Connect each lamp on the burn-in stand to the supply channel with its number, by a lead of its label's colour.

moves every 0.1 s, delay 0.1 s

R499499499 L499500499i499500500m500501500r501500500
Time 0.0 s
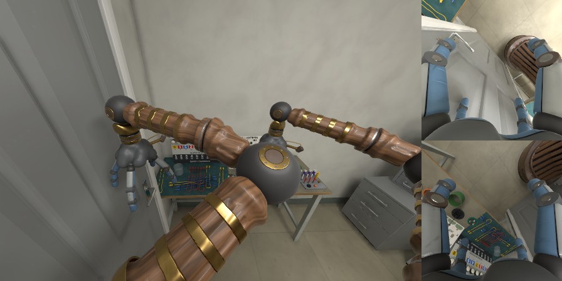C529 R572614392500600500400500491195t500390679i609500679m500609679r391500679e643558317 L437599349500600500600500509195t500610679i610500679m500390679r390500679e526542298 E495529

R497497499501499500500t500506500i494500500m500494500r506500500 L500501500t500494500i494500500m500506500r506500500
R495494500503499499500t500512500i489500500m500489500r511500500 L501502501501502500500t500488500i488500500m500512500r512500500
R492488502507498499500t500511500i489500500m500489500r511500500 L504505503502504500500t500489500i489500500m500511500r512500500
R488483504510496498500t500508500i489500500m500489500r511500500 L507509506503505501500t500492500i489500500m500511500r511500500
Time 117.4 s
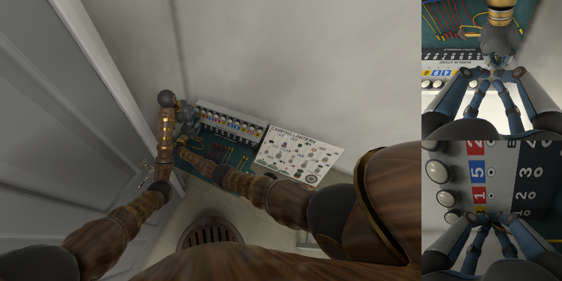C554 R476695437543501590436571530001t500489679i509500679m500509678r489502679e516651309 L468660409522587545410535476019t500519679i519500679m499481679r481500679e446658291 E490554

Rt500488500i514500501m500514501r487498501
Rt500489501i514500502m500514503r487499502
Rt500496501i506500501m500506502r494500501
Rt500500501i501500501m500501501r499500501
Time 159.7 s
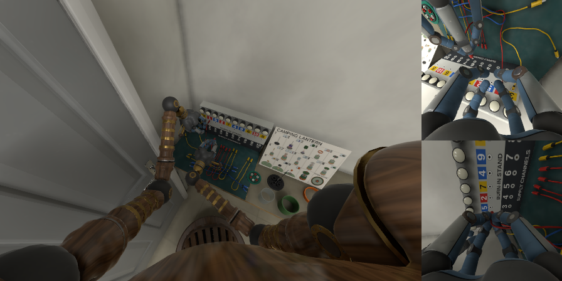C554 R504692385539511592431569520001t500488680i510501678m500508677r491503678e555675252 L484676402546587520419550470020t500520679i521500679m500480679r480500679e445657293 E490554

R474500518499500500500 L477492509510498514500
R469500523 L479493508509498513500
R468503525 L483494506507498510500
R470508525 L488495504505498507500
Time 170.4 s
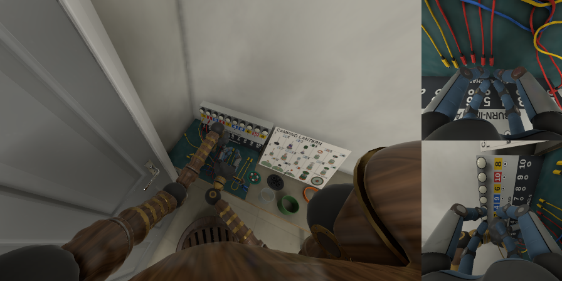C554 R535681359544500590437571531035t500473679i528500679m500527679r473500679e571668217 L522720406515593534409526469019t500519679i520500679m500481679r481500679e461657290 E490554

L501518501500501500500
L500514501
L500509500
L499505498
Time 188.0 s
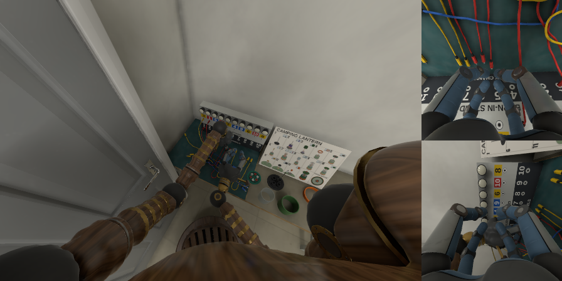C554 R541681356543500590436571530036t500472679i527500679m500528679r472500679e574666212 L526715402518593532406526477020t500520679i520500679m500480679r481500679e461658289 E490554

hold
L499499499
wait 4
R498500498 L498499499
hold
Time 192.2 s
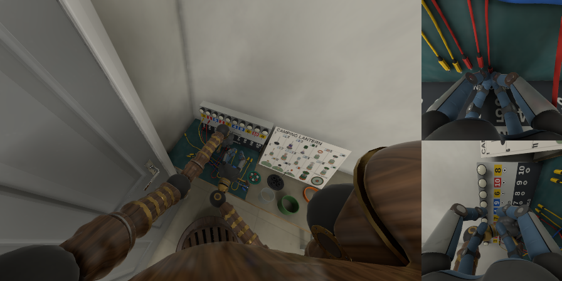C554 R540681356543500590436571530036t500472679i527500679m500528679r472500679e574666213 L531729410517593533407526474000t500509680i512496681m500491679r491500680e466651297 E490554

L497495494
L495491490t500470478i456504465m500540467r542500466
L493487487t500475484i463504474m500533476r535500475
L490482485499500498500t500480488i470504480m500527482r528500481
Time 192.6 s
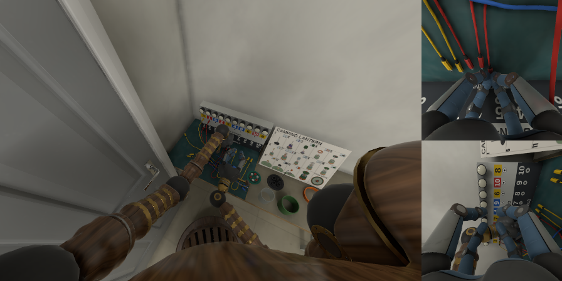C554 R540681356543500590436571530036t500472679i527500679m500528679r472500679e574666212 L530727408517593533407527474000t500509680i512496681m500491679r491500680e464653295 E490554

L487478483498500496500t500476485i466503476m500532478r533500477
L483472482496500493500t500473482i461503471m500536473r537500472
R498499499 L480469482494500491500t500470479i457503467m500540468r541500467
R494500501 L478468485493500488500t500467476i454503462m500543464r545500463
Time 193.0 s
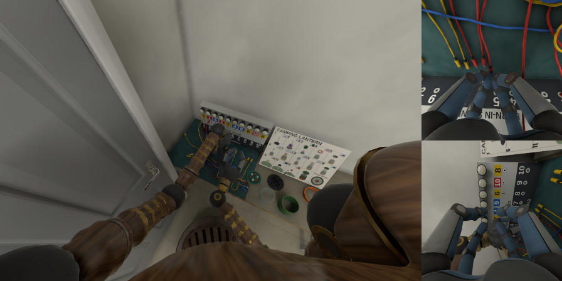C554 R540681356543500590436571530036t500472679i527500679m500528679r472500679e574666212 L525717400523592531409532473000t500509680i512497681m500491680r490500680e459659288 E490554

R488501503 L479469488491501486500t500465473i451503457m500546459r548500458
R480502507 L481471492490501485500
R473503511 L484475495491500484500
R465504514500501500500 L488479498491500484500
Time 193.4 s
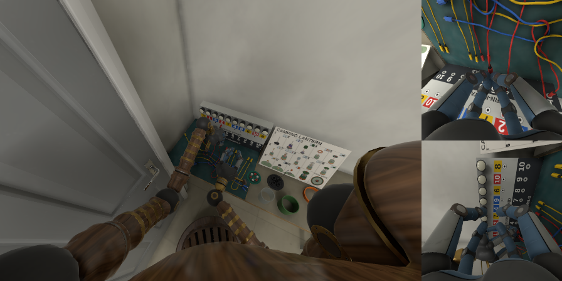C554 R535682358543500590436571531036t500472679i527500679m500528679r472500679e572668217 L517703395541589520417545469000t500509680i512496681m500492680r491500680e453662285 E490554

R459505516 L490482500491501485500
R457505517 L491483501491501485500
R458505516 L492484501491500485500t500467476i453504461m500544463r545500462
R463504514 L493485500492500486500t500470478i457504465m500540467r542500466
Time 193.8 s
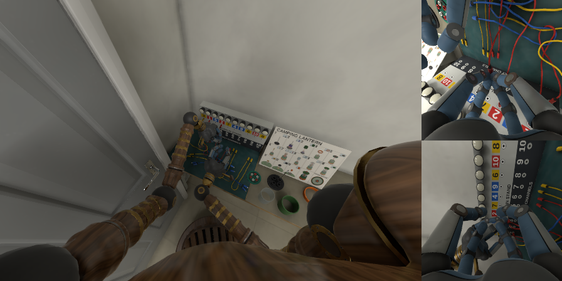C554 R519684365544499590437571532036t500472679i527500679m500528679r472500679e564673232 L514695394561579509429559462000t500509680i512496681m500492680r491500680e450660288 E490554

R470503511 L494488500494501489500t500475484i464504474m500533476r535500475
R479502507 L496491500496501492500t500481488i472503481m500525483r527500482
R487501505 L498494499497500495500t500480487i470503480m500527482r529500481
R493500502 L499496499t500476484i465503475m500531477r533500476
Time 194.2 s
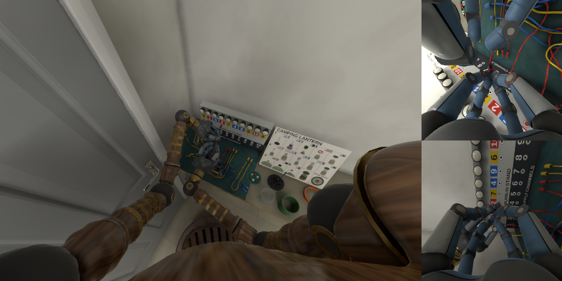C554 R506686370544499590437571532036t500472679i527500679m500528679r472500679e557675245 L512690394573568502439566456000t500509680i513497681m500491680r490500681e448659290 E490554

Lt500473482i461503471m500536473r538500472
Lt500470479i457503467m500539469r542500467
Lt500467476i454503462m500543464r545500462
Lt500465473i451503457m500546459r548500457
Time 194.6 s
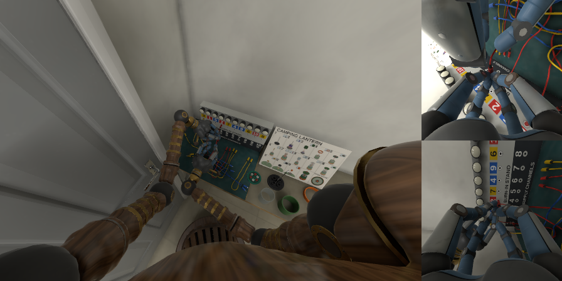C554 R503686371544500590437571531036t500472679i527500679m500528679r472500679e556675247 L512689394574567501441567455000t500509680i512497681m500492680r490500681e448659291 E490554

hold
R501500499 L500500499
hold
hold
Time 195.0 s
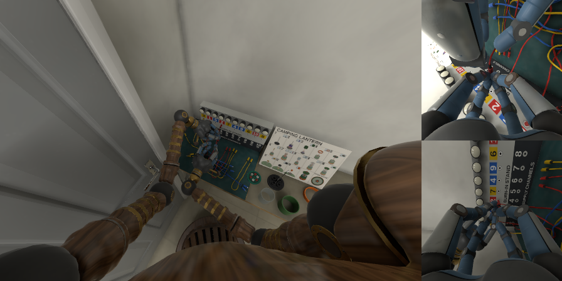C554 R504686371544500590437571531036t500472679i527500679m500528679r472500679e557675247 L512689394574567501441567455000t500509680i512497681m500492679r491500680e448658291 E490554

hold
hold
hold
R504500504499499501500
R508501509497497502500
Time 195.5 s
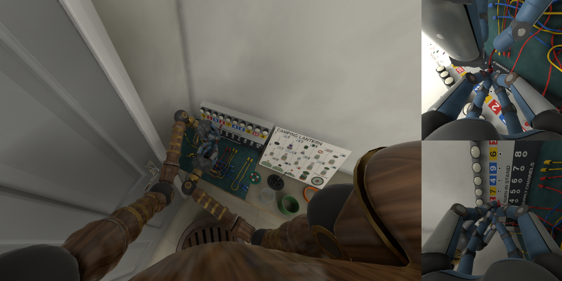C554 R504687372544500590437571531036t500472679i527500679m500528679r472500679e557675247 L512689394574567501441567455000t500509680i512497681m500492679r491500680e448659291 E490554

R511502513495495502500
R513503516495494502500t500502500i499500500m500499500r502500500
R512507516497495502500t500505498i492500497m500494498r507500497
R510508515499497501500t500502500i497500500m500499500r502500500
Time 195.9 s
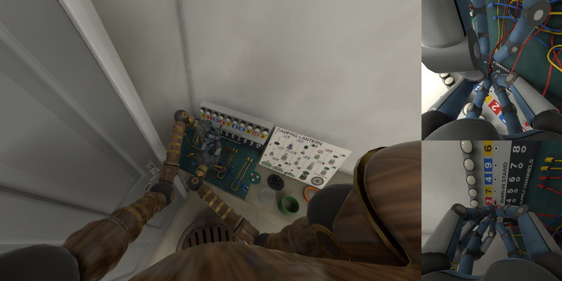C554 R509688379537507592433571522034t500473679i527500679m500527678r473500679e559675243 L512689394574567501441567455000t500509680i512497681m500492679r491500680e448659291 E490554

R507507514t500502500i497500499m500498499r503500499
R505505512t500508496i488500494m500488494r512500494 L500499499
R503503508t500499500i500499500m500500501r499500500
R502501505t500505498i491500496m500492497r508500497
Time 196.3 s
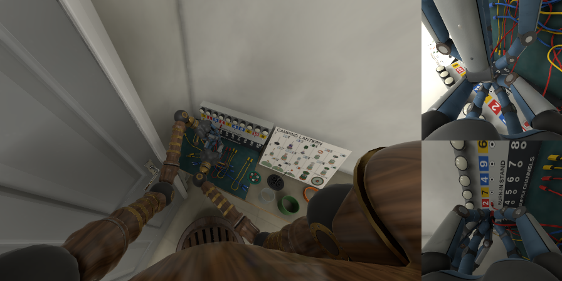C554 R512692385536508593432570520019t500480676i517500675m500519675r482500675e558675244 L512689394574567501441567455000t500509680i512497681m500492679r491500680e448658291 E490554

R501500502t500497503i506500504m500505504r494500504
Rt500503499i496500498m500496498r503500499
Rt500509495i488500493m500487493r512501493
Rt500502501i499500502m500499502r499501503
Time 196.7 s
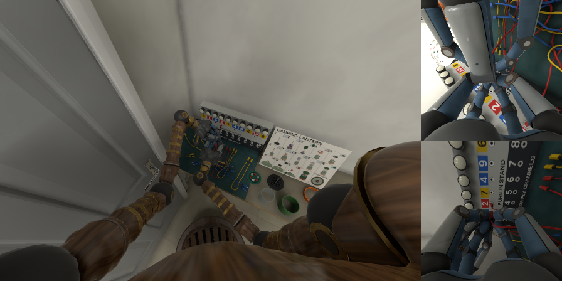C554 R512692386536508593432570520019t500480677i516500676m500518676r483499675e558675245 L512689394574567501441567455000t500509680i512497681m500492679r491500680e448658291 E490554

Ri507500505
Rt500498504i510500505m500504505r490500505
Rt500502501m500498501
Rt500505500m500495500r493500502
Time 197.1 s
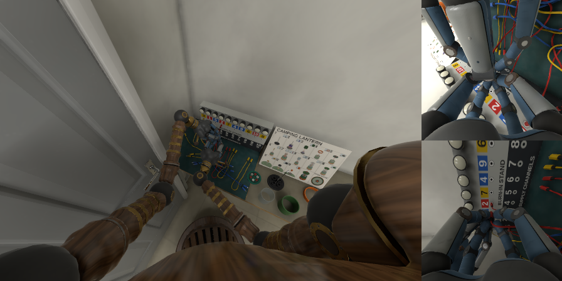C554 R512692386536508593432570520017t500481679i520500679m500518679r483500677e558675245 L512689394574567501441567455000t500509680i512496681m500492679r491500680e448658291 E490554

Rt500506500m500495500
Rt500506500m500495500
Rt500501499m500495500
Rt500506497i495500498m500494497r502500500
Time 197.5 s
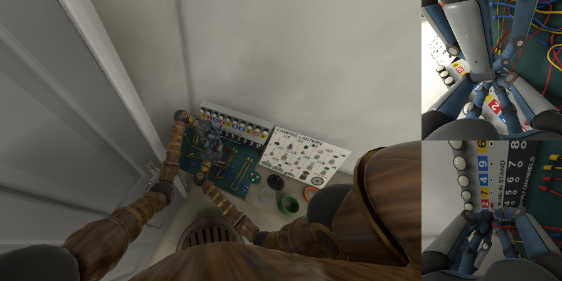C554 R512692386536508593432570520008t500485680i522500679m500513680r480500677e558675245 L512689394574567501441567455000t500509680i512496681m500492679r491500680e448658291 E490554

Rt500514492i483500491m500483489r514500493
Rt500522486i473500483m500474480r524501485
Rt500524484i475500483m500470478r524500484
Ri481500487m500470478r519500487
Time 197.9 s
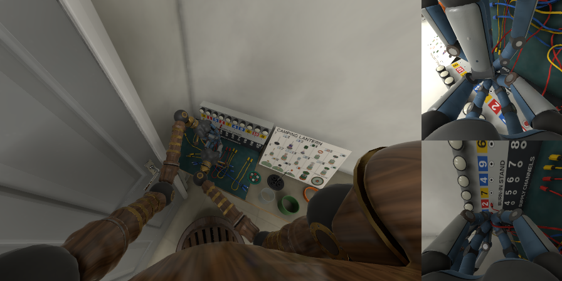C554 R512692386536508593432570520004t500487679i509500673m500511678r489500673e558675245 L512689394574567501441567455000t500509680i512496681m500492679r491500680e448658291 E490554

Ri482500488
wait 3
Lt500469476i455504462m500541464r544500462
Lt500485488i474504480m500522482r524500481
Lt500505497i499504494m500497496r499500495
Lt500511499i509503498m500488500r489499499
hold
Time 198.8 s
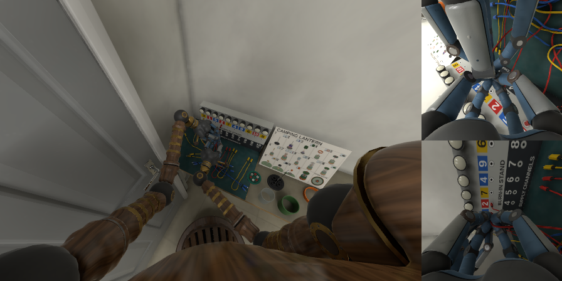C554 R512692386536508593432570520004t500487679i509500673m500511678r489500673e558675245 L512689394574567501441567455003t500513678i513497678m499490677r488501678e448658291 E490554

Lt500507501
Lt500505502i508502503
Lt500504502i508503504r499500500
Li509503504
Lt500503501i510503504
L499499497i510503504
L497497497i511503505
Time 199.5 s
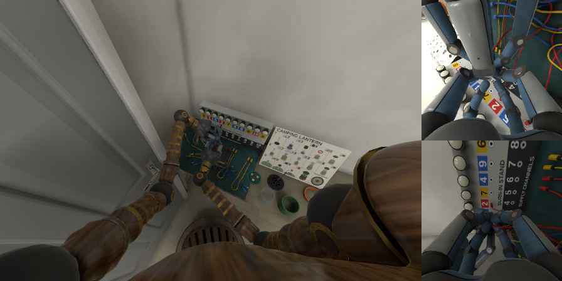C554 R512692385536508593432570520004t500487679i509500673m500511678r489500673e558675245 L512689395574567501441567455022t500521679i517499677m500480679r480500679e448658291 E490554

L492492497i512504505
L486487498501500501500
L482484500503500504500t500499500i508503503
L480482503505500507500t500498500i499500500
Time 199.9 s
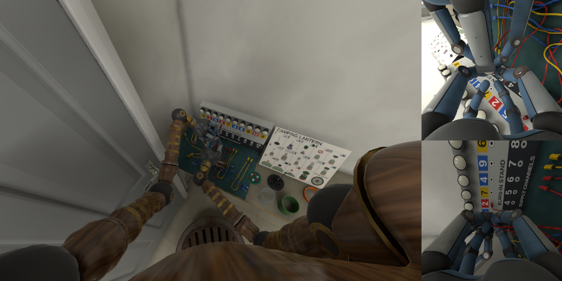C554 R512692386536508593432570520004t500487679i509500673m500511678r489500673e558675245 L508686394574567502440567456023t500523679i526502681m500480679r480500679e447659291 E490554

L479480505508499509500t500497499i492499497m500503499r503500499
L479480506510498512500i492498497m501500500r501500500
R497500500 L480481506510498513500
R493500502 L480481506510499514500m500499500
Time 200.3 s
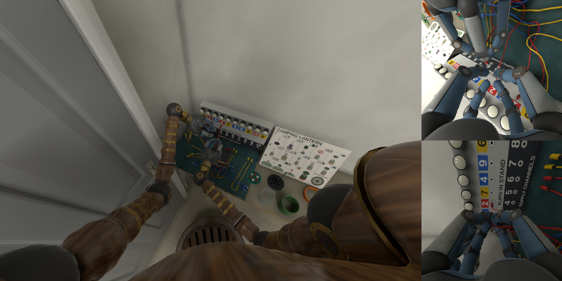C554 R512692386536508593432570520004t500487679i509500673m500511678r489500673e558675245 L499678397564576511432563462019t500520679i522501679m500481679r481500678e445659291 E490554

R485501507499501500500 L479481506511499514500r499500500
R476502511499502501500 L479481507511498513500
R469503515499502501500 L480482507510498513500t500499500i497500499m500502499r503500499
R464504518498502500500 L480482506510498514500t500495498i491500496m500508496r509500496
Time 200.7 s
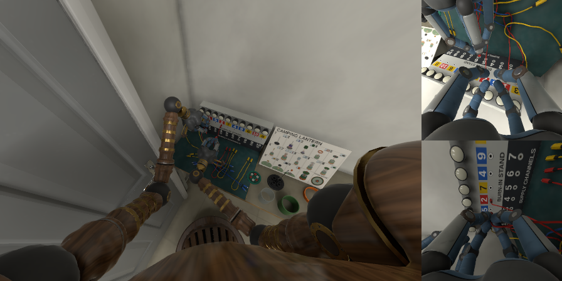C554 R505693389537509593432570521004t500487679i509500673m500511678r489500673e555675253 L489670401547585526421553470020t500520678i520500679m500480679r480500679e443659291 E490554

R465509520498503500500 L480482505510498514500t500498500i497500499m500503499r503500499
R470515522498503501500 L482483505510499512500t500501501i502500501m500498501r497500501e501500499
R479521523 L485486504508499510500
R486527524499501501500 L490490503506499507500m500497502
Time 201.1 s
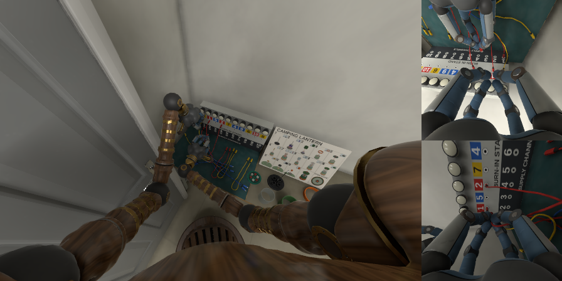C554 R491698398541510591433571523004t500487679i509500673m500511678r489500673e545673273 L479663404529587540412541475014t500518678i516500677m500484677r484500677e443659290 E490554

R494531525 L495494501504499504500
R499530526498500501500
R504526526498500501500 L500499499500500501500
R507520526
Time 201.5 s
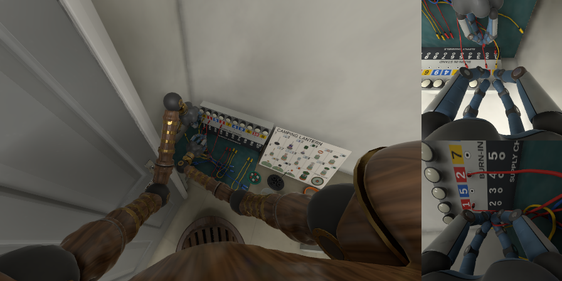C554 R488711409543511590433570524004t500487679i509500673m500511678r489500673e536668287 L476660405522586545410536476019t500519679i519500678m500481679r481500678e443659290 E490554

R508514524
R509508521499500501500
R509504516
R507502510499500500500
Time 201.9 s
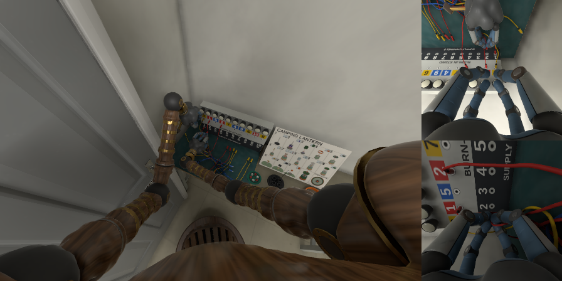C554 R491718420543511590433570524004t500487679i509500673m500511678r489500673e531663296 L476660405522587545410535476019t500519679i519500678m500481679r481500678e443659290 E490554

R504501506
hold
hold
hold
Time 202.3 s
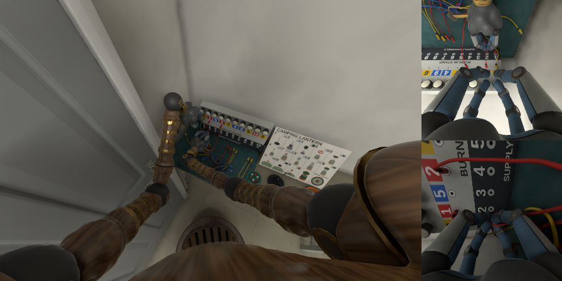C554 R492719424543512589433571523004t500487679i509500673m500511678r489500673e531662298 L476660405522587545410535476019t500519679i519500678m500481679r481500678e443659290 E490554

R503499502
R504499506
R504498508
R505499508
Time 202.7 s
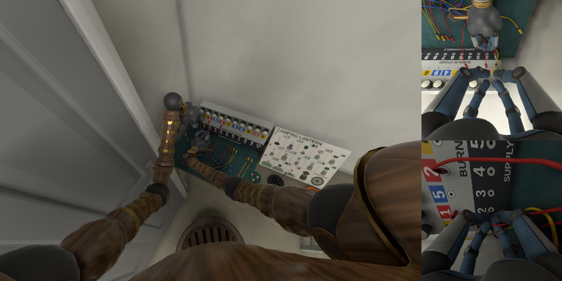C554 R493719425543512589433571523004t500487679i509500673m500511678r489500673e531662299 L476660405522587545410535476019t500519679i519500678m500481679r481500678e443659290 E490554

R505500507
R504500506
R504500507
R506500508
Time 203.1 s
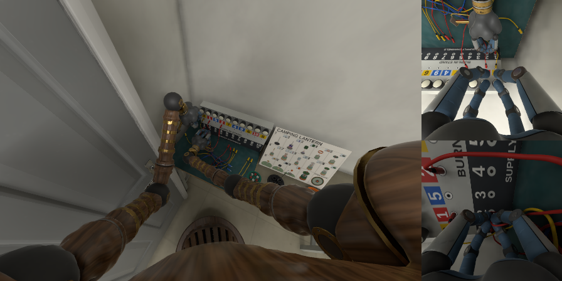C554 R495719428543512589433571523004t500487679i509500673m500511678r489500673e530661301 L476660405522587545410535476019t500519679i519500678m500481679r481500678e443659290 E490554

R507500509
R508499511
hold
hold
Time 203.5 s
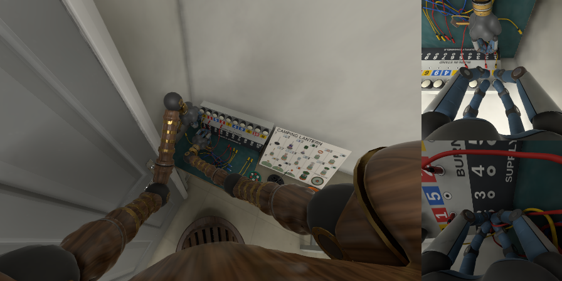C554 R495719430543512589433571523004t500487679i509500672m500511678r489500673e530660303 L476660406522587545410535476019t500519679i519500678m500481679r481500678e444659291 E490554

R508499511t500526482i478500483m500466473r523500483 L502500500
R509498512t500533475i469500474m500457462r531500474
R510498512t500534475i468500473m500456461r533500473
R510497512t500534474m500456460
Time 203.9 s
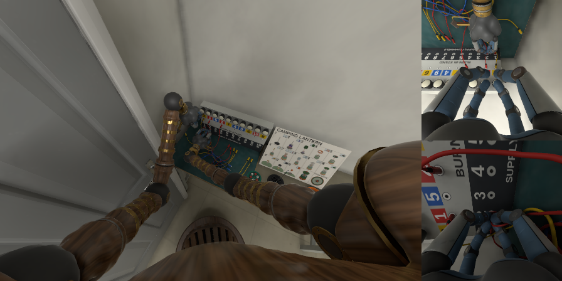C554 R496719430543512590433571523004t500487678i509500672m500511678r489501672e531660303 L476660406522587545410535476019t500519679i519500678m500481679r481500678e444659291 E490554

hold
hold
hold
R505498506
R501499500
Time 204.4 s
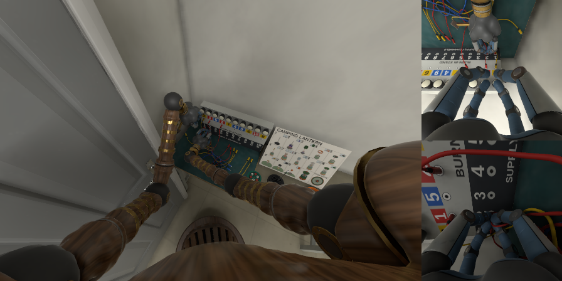C554 R496719430543512590433571522003t500488678i509501672m500511678r490501672e531661303 L476660406522587545410535476019t500519679i519500678m500481679r481500678e444659291 E490554

R500499498
Rt500533475m500456461r532499473
R502499499t500524483i477499483m500467473r524499483
R502499499t500505495i497499498m500491492r505499498
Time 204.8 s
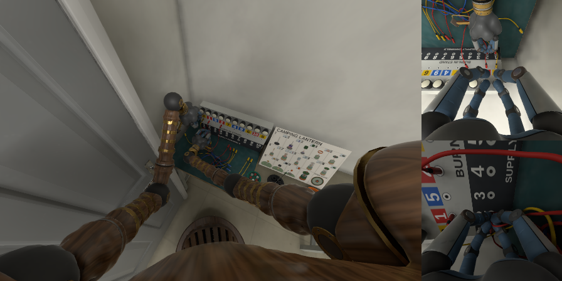C554 R495719429543512589433570523003t500488678i509501672m500510678r490501673e530661301 L476660405522587545410535476019t500519679i519500678m500481679r481500678e443659290 E490554

Rt500491500i512500505m500510500r490499505
Rt500490501i514500506m500514502r487499506
Rt500489502i515500507m500515504r486499506
Rt500492502i512500505m500512504r494500503
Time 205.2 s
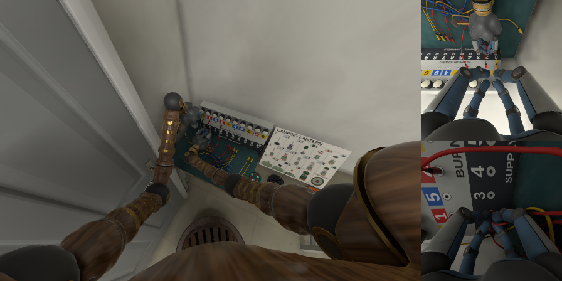C554 R495719429543512589433570523015t500481678i517500676m500516677r482500677e530661302 L476660405522587545410535476019t500519679i519500678m500481679r481500678e443659290 E490554

Rm500508502r499500500
Ri506501502
hold
R500499498t500503498i494501497m501494497r507500497
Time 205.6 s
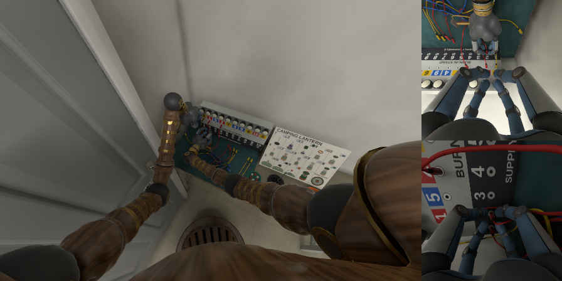C554 R495719429543512589433570523031t500475679i525499680m499526679r477500679e530661302 L476660405522587545410535476019t500519679i519500678m500481679r481500678e443659290 E490554

R498498494t500510495i484501492m501484493r515500493
R496497490t500516492i475501486m501476487r523500487
R493493484t500516491i476500485m500476486r522500486
R491490479t500492505i512500506m500511506r487501506
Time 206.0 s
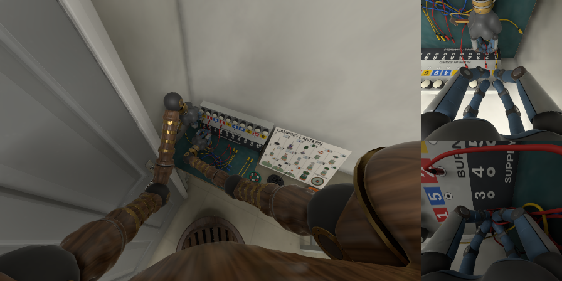C554 R494719427543512589433570523008t500485674i512500673m500512673r490499672e531662300 L476660405522587545410535476019t500519679i519500678m500481679r481500678e443659290 E490554

R489490477i516501508m500514508r483500509
R490488479t500490505i518501507m500516507r481500508
R494489485i508500502m500507502r492500503
R497489488501500499500i501500499m500501499r498500500
